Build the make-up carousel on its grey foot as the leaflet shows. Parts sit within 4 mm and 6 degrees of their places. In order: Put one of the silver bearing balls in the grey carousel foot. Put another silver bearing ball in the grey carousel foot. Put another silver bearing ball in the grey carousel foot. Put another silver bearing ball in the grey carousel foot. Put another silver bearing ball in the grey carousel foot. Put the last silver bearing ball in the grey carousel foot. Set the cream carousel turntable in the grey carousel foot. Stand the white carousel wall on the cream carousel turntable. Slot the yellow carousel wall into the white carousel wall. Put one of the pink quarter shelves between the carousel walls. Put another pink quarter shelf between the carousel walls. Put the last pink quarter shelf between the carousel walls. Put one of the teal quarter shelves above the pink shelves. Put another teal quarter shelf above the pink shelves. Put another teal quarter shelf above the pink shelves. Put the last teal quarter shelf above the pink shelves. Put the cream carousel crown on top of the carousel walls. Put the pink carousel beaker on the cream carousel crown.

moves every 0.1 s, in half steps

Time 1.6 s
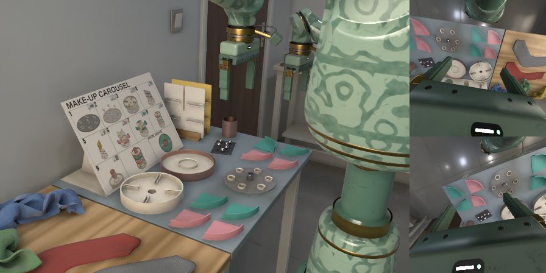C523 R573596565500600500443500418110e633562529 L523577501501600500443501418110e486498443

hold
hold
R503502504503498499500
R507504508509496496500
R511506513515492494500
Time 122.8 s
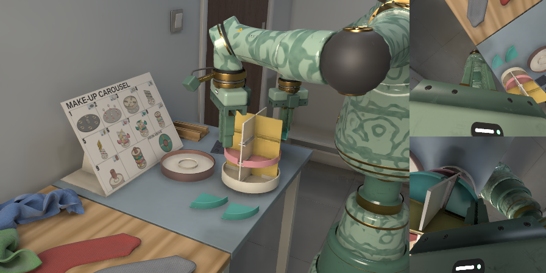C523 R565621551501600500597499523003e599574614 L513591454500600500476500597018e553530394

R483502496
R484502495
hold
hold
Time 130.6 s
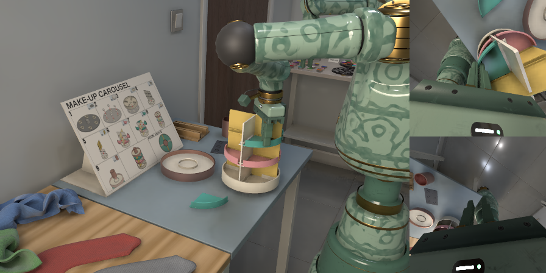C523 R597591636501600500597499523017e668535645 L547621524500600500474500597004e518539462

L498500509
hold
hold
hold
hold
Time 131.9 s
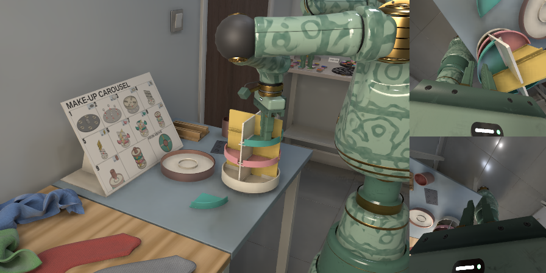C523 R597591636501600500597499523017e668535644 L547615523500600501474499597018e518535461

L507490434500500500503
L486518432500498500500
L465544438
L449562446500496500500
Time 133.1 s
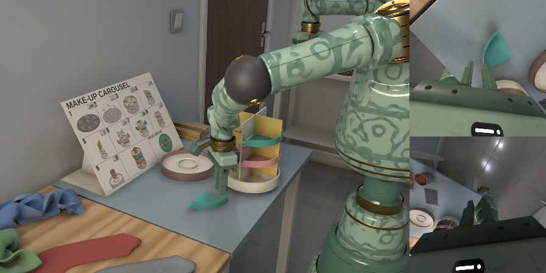C523 R597591636501600500597499523017e668535645 L514650503500600500469500595021e523553444

L467528509
hold
hold
L500498503
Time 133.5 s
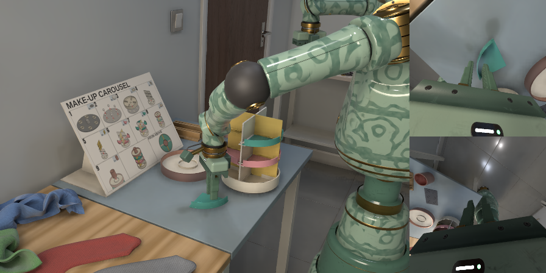C523 R597591636501600500597499523017e668535644 L509653504500600500468500595021e523556446

hold
hold
hold
L503520500
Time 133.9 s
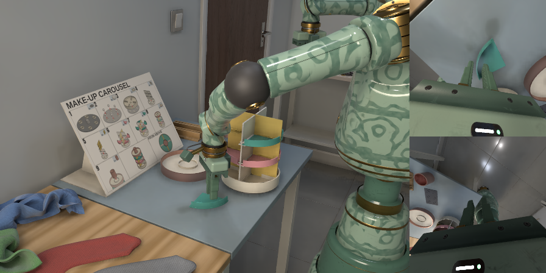C523 R597591636501600500597499523017e668535644 L509654504500600500468500595021e523556446

L503538500
L502540501500498500500
L500530500
L500516500
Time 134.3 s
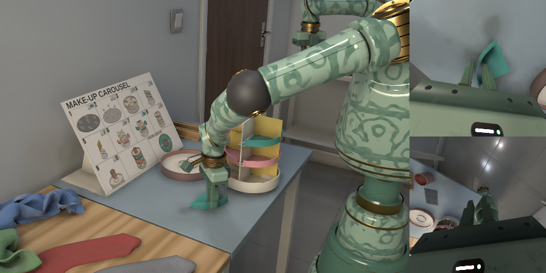C523 R597591636501600500597499523017e668535645 L510662504500600500467500595021e524561449

L500504500500500500479
hold
hold
hold
L501494498
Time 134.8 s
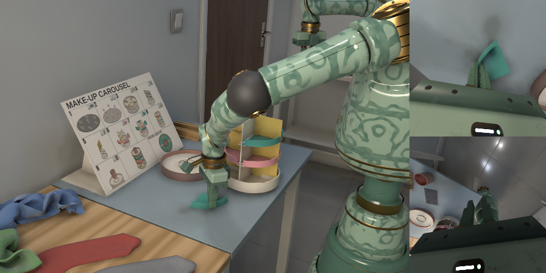C523 R597591636501600500597499523017e668535645 L510662504500600500467500595004e524561449

L501474498
L499452502500502500500
L494440508500510500500e488460493
L486442514500520500500
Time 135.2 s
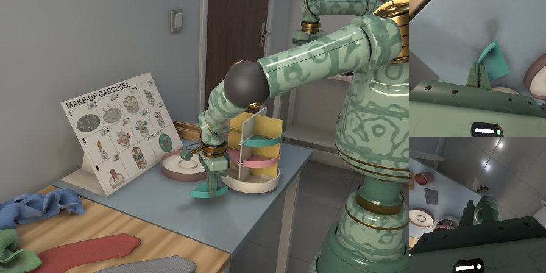C523 R597591636501600500597499523017e668535644 L509652505500600501472499596004e523555447

L478450524500536500500
L473458530500552500500
L472460534500560500500
L471458536500562500500
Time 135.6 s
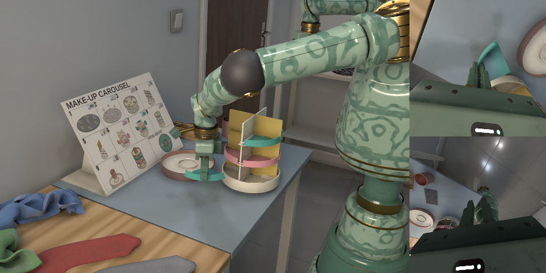C523 R597591636501600500597499523017e668535644 L503643512500600500511500599004e521551451

L475458537500564500500
L481456539500564500500
L489456542500564500500
L496456543500564500500
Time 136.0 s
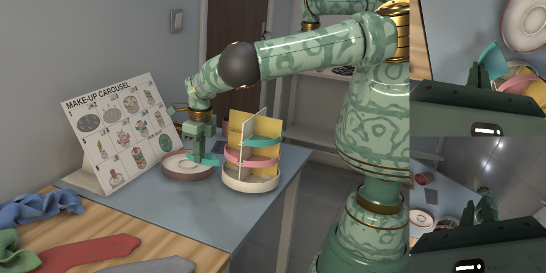C523 R597591636501600500597499523017e668535645 L499633521500600500555500583004e520548457

L504456542502564501500e494480529
L512458543502564501500
L516460541500564500500
L522462543501560498500
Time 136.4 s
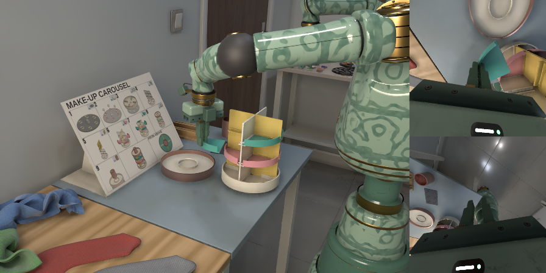C523 R597591636501600500597499523017e668535644 L502624530500600501588500548004e519545462

L528470538500550500500
L536478535500538500500
L544488528500520500500
L546496522
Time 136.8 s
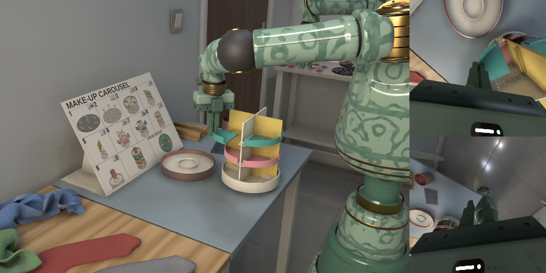C523 R597591636501600500597499523017e668535645 L510620537500600501596500527004e519543467

L530500511
L512500502501500498500
hold
hold
